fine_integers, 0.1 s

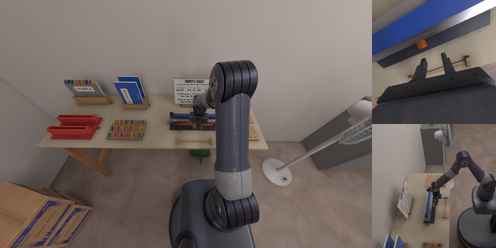R 508 77 62, 0 0 -100, -12 -99 0, 38. Base. Head 0 52. Camera 16 154 723, 62 0 -79, 0 -100 0
50751,7723,6169,-31337,1945,-51,3804,0,0,0,-9,9073

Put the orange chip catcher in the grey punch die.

48863,4064,8861,-31148,4023,-41,7004,-1,-1,-2,-31,9068
